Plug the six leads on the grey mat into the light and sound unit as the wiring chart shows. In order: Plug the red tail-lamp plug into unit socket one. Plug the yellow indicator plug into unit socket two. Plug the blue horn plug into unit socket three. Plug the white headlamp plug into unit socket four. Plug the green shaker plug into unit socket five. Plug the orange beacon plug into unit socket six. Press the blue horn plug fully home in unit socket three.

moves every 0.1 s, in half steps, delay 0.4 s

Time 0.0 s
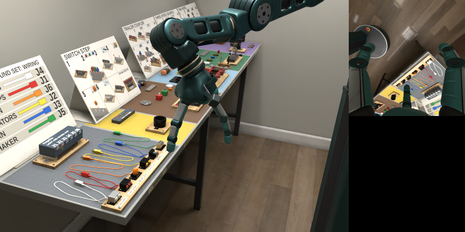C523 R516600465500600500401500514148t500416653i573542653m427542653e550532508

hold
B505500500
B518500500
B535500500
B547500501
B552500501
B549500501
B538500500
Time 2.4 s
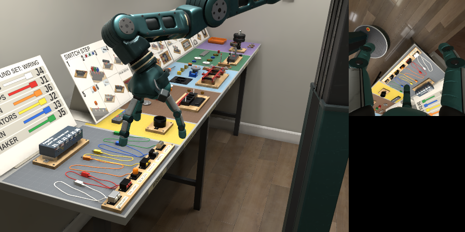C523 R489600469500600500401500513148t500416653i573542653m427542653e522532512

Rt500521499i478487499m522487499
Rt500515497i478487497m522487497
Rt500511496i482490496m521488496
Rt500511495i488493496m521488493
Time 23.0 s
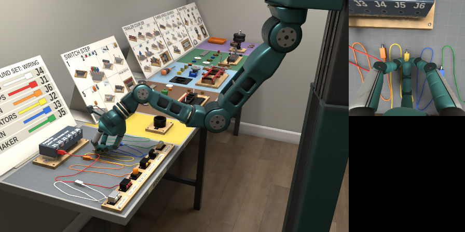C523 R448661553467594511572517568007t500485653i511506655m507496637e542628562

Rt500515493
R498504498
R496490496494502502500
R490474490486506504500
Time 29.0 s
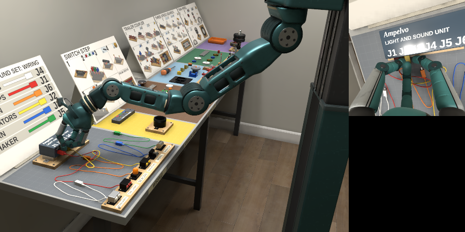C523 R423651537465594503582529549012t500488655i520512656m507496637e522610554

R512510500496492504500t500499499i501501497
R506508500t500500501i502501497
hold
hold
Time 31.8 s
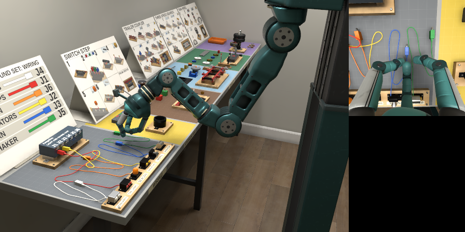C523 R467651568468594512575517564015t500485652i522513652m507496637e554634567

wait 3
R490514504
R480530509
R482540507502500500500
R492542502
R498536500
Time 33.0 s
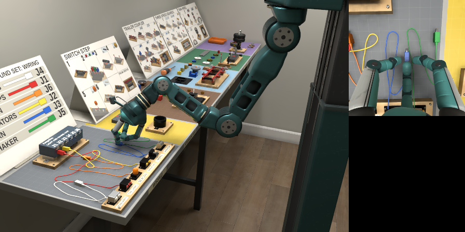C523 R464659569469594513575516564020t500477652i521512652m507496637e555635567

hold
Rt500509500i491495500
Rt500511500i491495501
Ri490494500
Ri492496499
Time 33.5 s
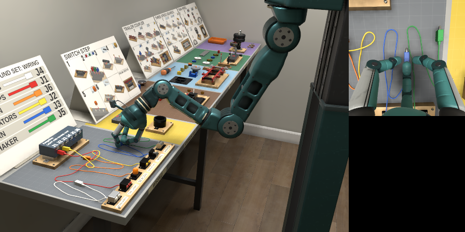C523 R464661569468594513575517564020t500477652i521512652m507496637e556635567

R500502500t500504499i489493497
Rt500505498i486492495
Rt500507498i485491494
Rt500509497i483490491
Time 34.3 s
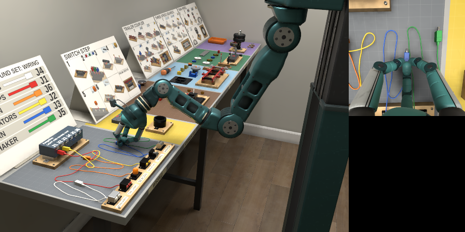C523 R464661570468594513575517564007t500485654i511506655m507496637e556635567

Rt500517489
hold
hold
hold
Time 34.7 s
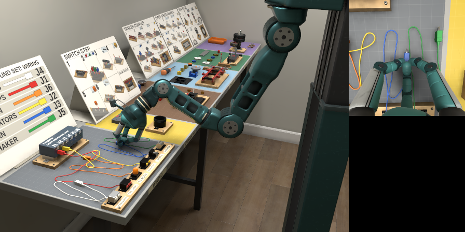C523 R464661569468594513575517564006t500487653i511506654m507496637e556635567

R494492496496502502500
R488478488490504502500
R475464479488504504500
R467462469488502504500
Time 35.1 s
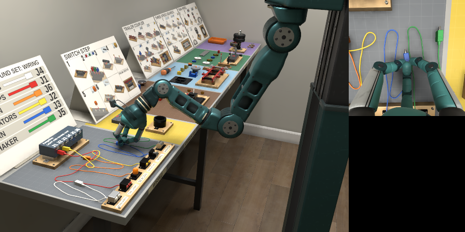C523 R464661569468594513575517564006t500489651i513507654m507496637e556635567

R453466455488502504500
R442476444490504502500
R436484438490504502500
R434490436488502504500
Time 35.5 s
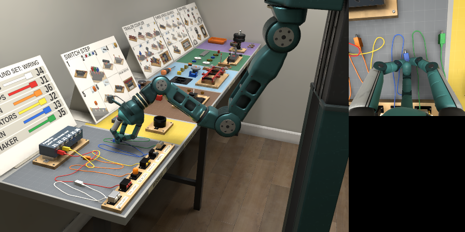C523 R462657567467594509576521561006t500489651i513507655m507496637e554634567

R432494438488502504500
R434496440488504504500
R442496452488504504500
R453500467490502506500
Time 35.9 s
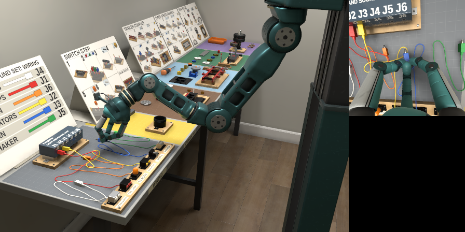C523 R450651556465594502577527558006t500489651i513508655m507496637e544630564

R464502487492502504500
R474504499
R486502504
R496502504498500502500
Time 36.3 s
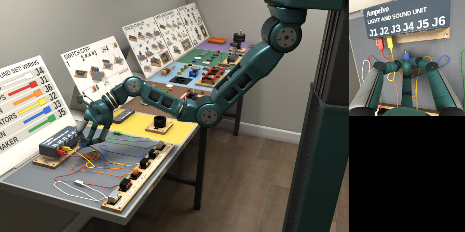C523 R436650543463593494577535553006t500489651i513508655m507496637e535623560

hold
hold
R496500500500506500500
R492502500500510498500
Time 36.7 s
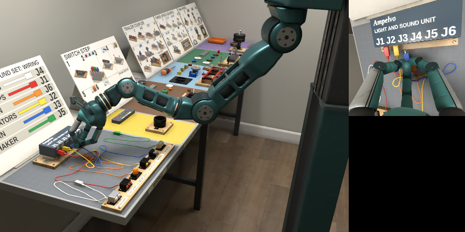C523 R431651542462592492577537552006t500489651i513508655m507496637e531620560

R492502500500512498500
R492500500500512498500
R492502500500508498500
R490500502
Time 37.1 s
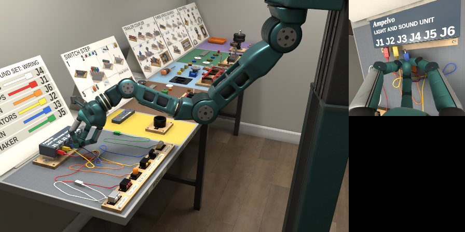C523 R431651542461592492579538549006t500489651i513508655m507496637e531620560

R490500504
R490500506
R490500506
R488500504
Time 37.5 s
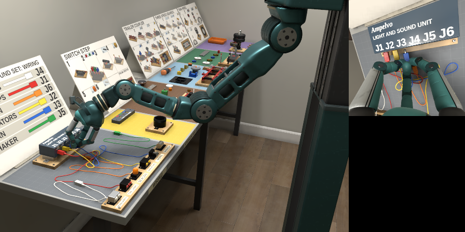C523 R429652542462592495582536544006t500489651i513508655m507496637e530619559

R488500504
R488500504
hold
R492502504
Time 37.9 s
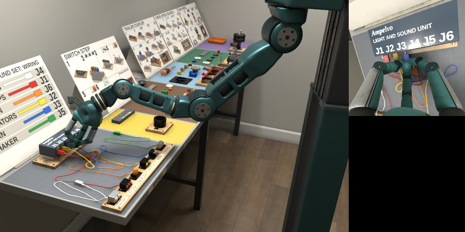C523 R428652543462592495582536544006t500489651i513508655m507496637e528618559

hold
hold
R494500502t500498503i508504501
Rt500496505i510506500
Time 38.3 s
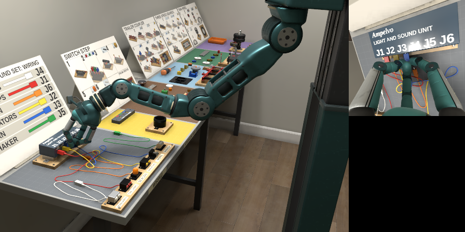C523 R427652543462592495582536544006t500490651i513508655m507496637e527617559

Rt500495506i509505499
Rt500495503i508504499
Rt500497500i501501500
Rt500498497i498499501
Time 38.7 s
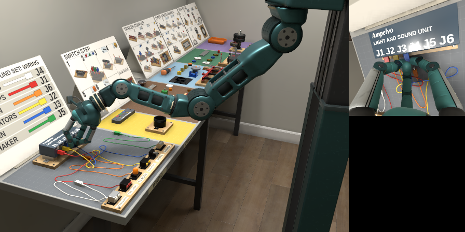C523 R427652543462592495582536544007t500489651i514508655m507496637e527617559

Rt500500495i496498501
Rt500502494
Rt500504495
Rt500502500
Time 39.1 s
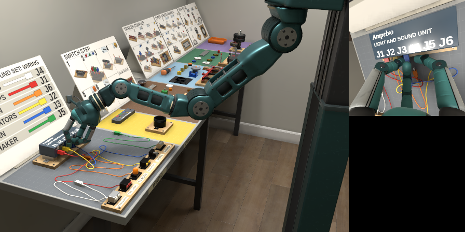C523 R426652544462592495582536544017t500486655i523514654m507496637e527616559

Rt500502504
Rt500501504i501500499
R502500500t500502504
R516496494506498498500
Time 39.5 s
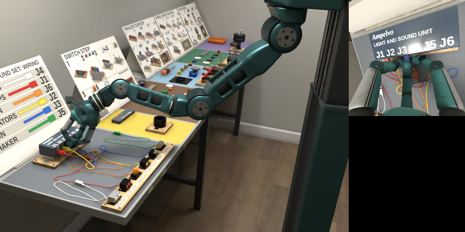C523 R426652544462592495582536544013t500487649i520512655m507496637e527616559

R531492483510496496500t500502501
R541484463512494496500t500502498
R540476443514494496500t500500497
R535478419514494496500t500499498i501501499
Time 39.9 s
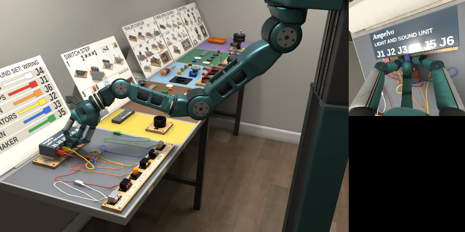C523 R426651544462592495582537544013t500488654i520512654m507496637e527616559

R533486405514494496500t500499499
R531494397514492496500
R531502397512492496500
R531510399512494496500
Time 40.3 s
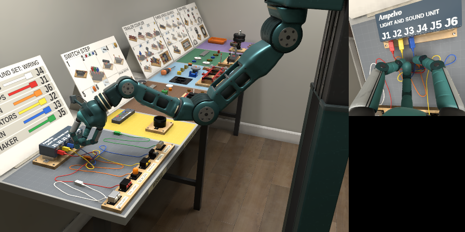C523 R433648537464593501581531550012t500489653i521512654m507496637e531619555

R529516405512494496500i500500499
R522518425510496496500
R514514448506498498500
R507508474
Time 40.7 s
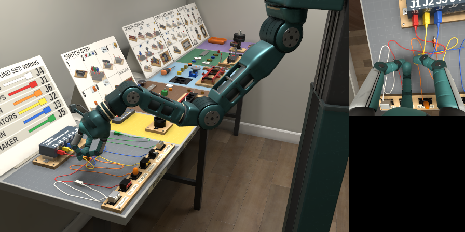C523 R441647514467594509579522557014t500488652i522513653m507496637e532618544

hold
hold
hold
hold
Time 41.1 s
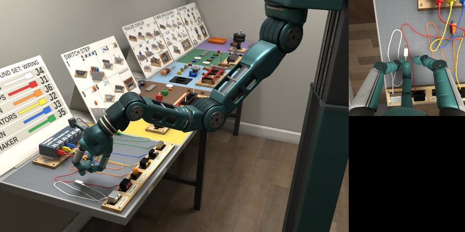C523 R445650501469594514578517560014t500488652i521512652m507496637e533615534

Rt500488500i499499500
hold
Rt500491500
hold
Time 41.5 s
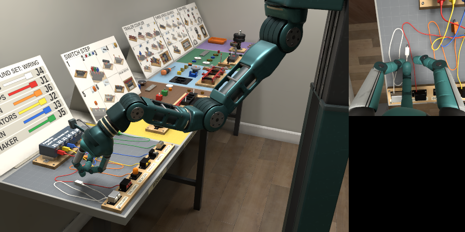C523 R445650500469594514578517560014t500488652i522512652m507496637e533615534

hold
hold
hold
hold
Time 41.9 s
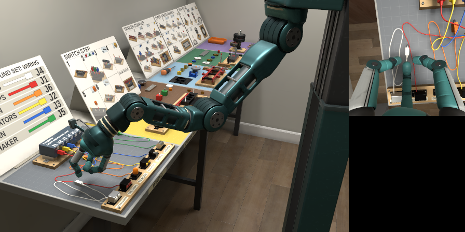C523 R445650500469594514578517560020t500477652i520512652m507496637e533615534

hold
R490514504
R482530509
R484542510
R492542504
R498536502500498500500
R500524500
R502514500
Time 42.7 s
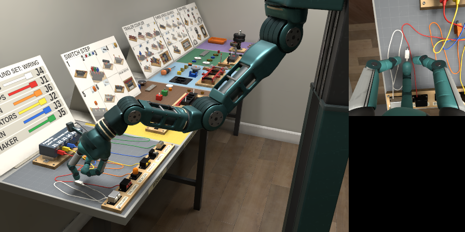C523 R443654501469594514578517560020t500477652i520512652m507496637e532614534

hold
hold
hold
Rt500511500i491495501
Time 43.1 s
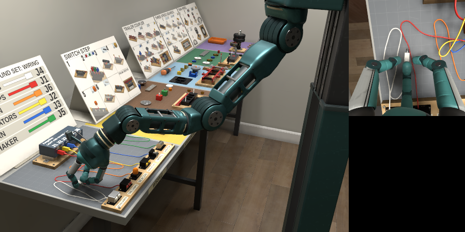C523 R442661502469594514578517561020t500477652i520512652m507496637e532615535

hold
Rt500509500i490494500
R500500500i490494498
Rt500503499i487493496
Rt500505498i486492495
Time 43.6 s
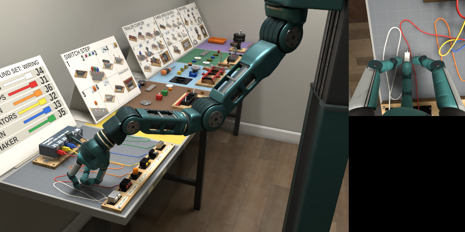C523 R442661501469594514578517561018t500479653i519511653m507496637e533615535

Rt500508497i485491493
Rt500510496i483490490
Rt500512494i483490489
Rt500514493i484491490
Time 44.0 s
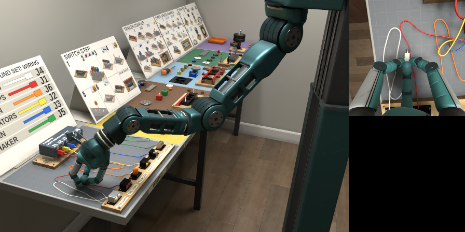C523 R442661502468594514578517561008t500485654i512507654m507496637e533615535

Rt500516492
Rt500517491i485491490
R500500502498500500500
R500490508496500500500
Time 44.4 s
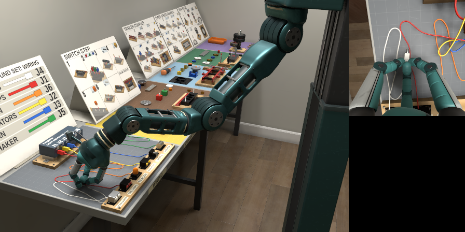C523 R442661502468594514578517561007t500486654i511506654m507496637e532615535

R498476516494498502500
R499458524492498502500
R499450536492498502500
R498450554492498502500
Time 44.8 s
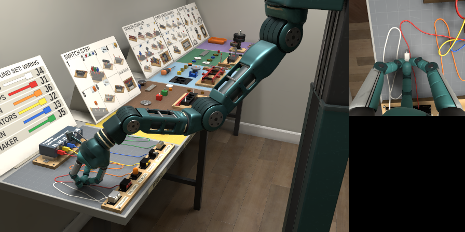C523 R442661502468594513578517561006t500488652i512507654m507496637e533615535

R496460574494498502500
R495474586494498502500
R495484592494498504500
R497494594492498502500
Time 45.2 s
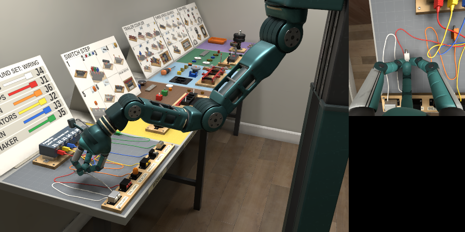C523 R442652507466594508576522561006t500488652i513507654m507496637e533617539

R495500594492498502500
R489504592494496502500
R485508589494496502500
R478512571492498502500
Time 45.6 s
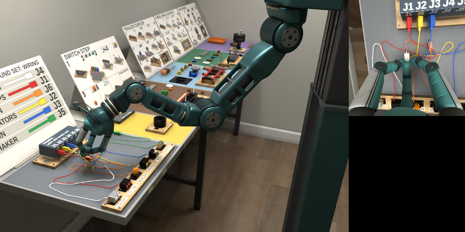C523 R441647523464593504575526561006t500488652i513507654m507496637e534621548

R474516549492500502500
R473514527496500502500
R478512513498498502500
R488506502
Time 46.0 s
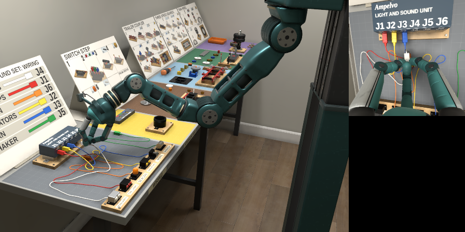C523 R439648543463593497573531561006t500488652i513507654m507496637e535623559

hold
hold
R498502502496506500500
R494502502494510500500
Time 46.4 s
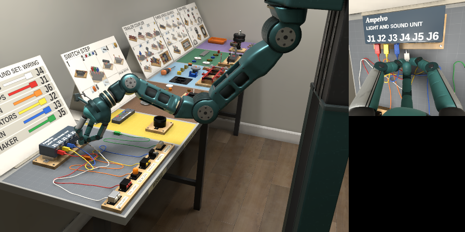C523 R434651548462592494572534561006t500488652i513507654m507496637e532621563

R492502502492512500500
R492500500492512502500
R492502502
R490500502
R488498504500500500500
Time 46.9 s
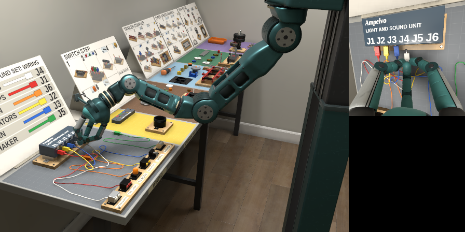C523 R433651549461592493574536557006t500488652i513507654m507496637e532621563

R488500504
R488500506
R486500506
R486500506
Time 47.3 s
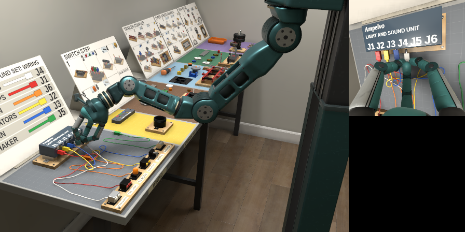C523 R431651549460591492577538552006t500489652i513507654m507496637e532621563

R484500506
hold
Rt500498501i493496497
Rt500497502i490494495
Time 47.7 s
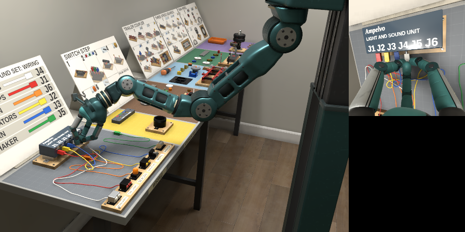C523 R430651549461592491577538552006t500489652i513507654m507496637e530619564

R488502506t500496502i487492493
Rt500499501i485491491
Rt500502499i485491490
Rt500506498i501500497
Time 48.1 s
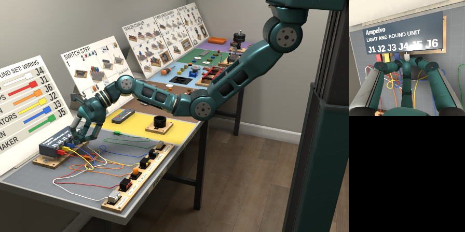C523 R430651549461592491577538552007t500489652i513507654m507496637e530619564

Rt500510496i509505499
Rt500512494i509505499
Rt500512494i509505498
Rt500508495i511506499
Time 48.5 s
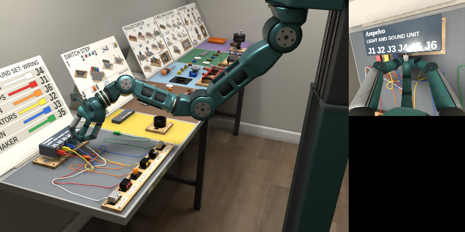C523 R429651550460591491577538552007t500484654i509505652m507496637e530619564

Rt500506497i506504502
Rt500504498i501501503
Rt500502499i497498502
Rt500500501
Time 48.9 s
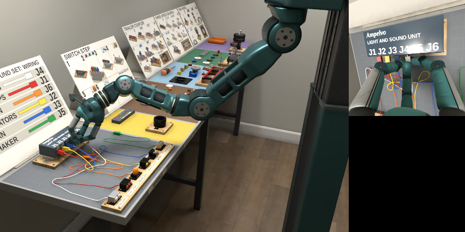C523 R428652550460591491577538552010t500490651i518511651m507496637e529619564

Rt500498501
Rt500498501
Rt500497501
hold
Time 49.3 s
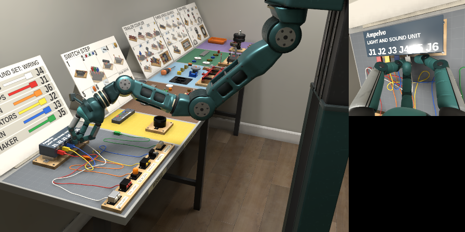C523 R428652550460591491577538552014t500490651i524514653m507496637e529619564

Rt500499500
R502496498500498500500t500501499
R506494496500494500500t500503498
R510496496502492500500t500504498
R516498494502492502500t500501500
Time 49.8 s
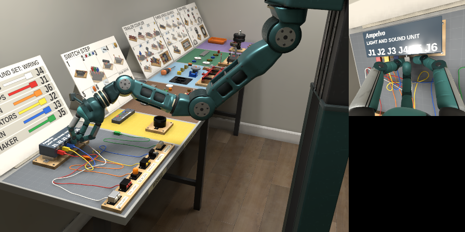C523 R428652550460591492577538552015t500486653i522512653m507496637e529619564

R520502491502494502500
R522506491502494500500
R516508496502494500500
R510512498
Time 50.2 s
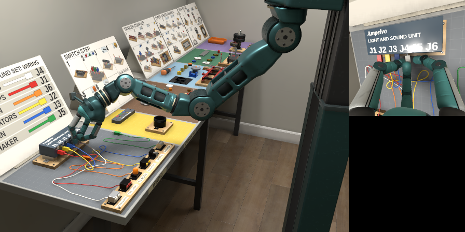C523 R429651550460591491575538554014t500488652i522512653m507496637e530619564

hold
hold
hold
Rt500502500i491495499
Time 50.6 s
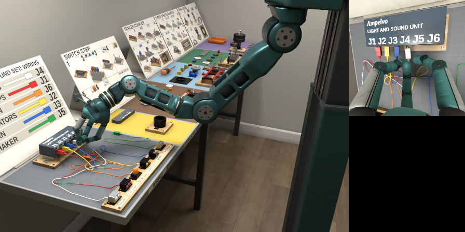C523 R433651548460591491572538558014t500488652i522512653m507496637e533622564

Ri490494500
Ri490494500
Ri493496500
hold
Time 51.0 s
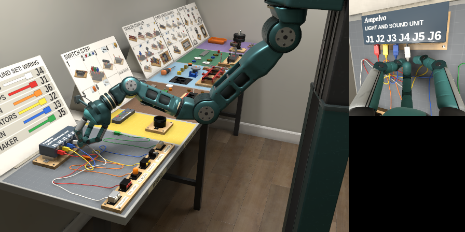C523 R433653548460591491572538559013t500488652i521512653m507496637e533622564

hold
hold
hold
hold
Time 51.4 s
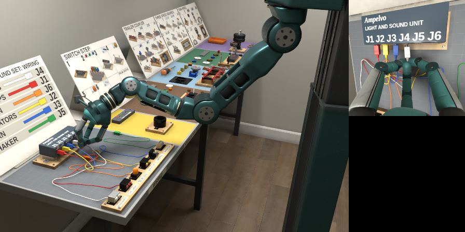C523 R433653548460591491572538559004t500489653i511506653m507496637e533622564

R496500504
R492500508
R488498508
R488498504
R486498504
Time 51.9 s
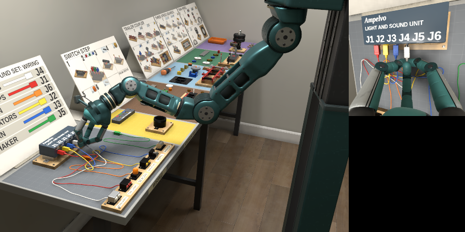C523 R433653548460591491572538559004t500489653i509505653m507496637e533622564

R484498504i500500499
R482498509
R478496511
R478496513
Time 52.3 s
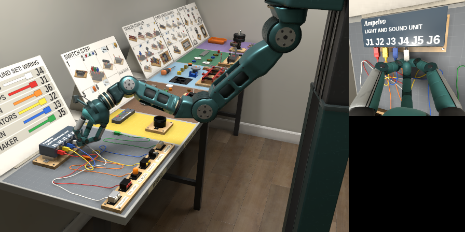C523 R432653549460591490572537559003t500490652i509505653m507496637e532621564

R477496517i501501501
hold
hold
hold
